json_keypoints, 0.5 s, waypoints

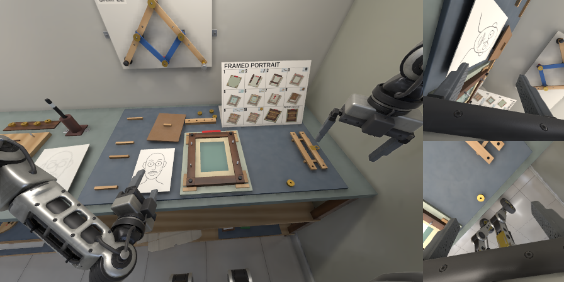R 349 -361 227, 0 0 -100, -57 -82 0, 110. L 344 177 92, 94 2 -34, 32 26 91, 74. Base. Head -3 48. Camera 119 -5 524, 67 -4 -74, -6 -100 0
{"right": {"points": [348.7, -361.6, 347.3, 386.3, -308.0, 227.5, 311.6, -414.4, 227.1]}, "left": {"points": [231.2, 174.5, 132.8, 359.3, 188.9, 134.9, 329.0, 164.2, 49.4]}, "base": [0.0, 0.0, 0.000], "head": [-0.061, 0.837]}

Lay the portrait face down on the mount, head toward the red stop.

{"right": {"points": [348.6, -361.8, 347.6, 386.3, -308.3, 227.8, 311.6, -414.7, 227.4]}, "left": {"points": [214.6, 202.3, 96.7, 342.0, 201.4, 116.0, 321.2, 201.2, 24.3]}}
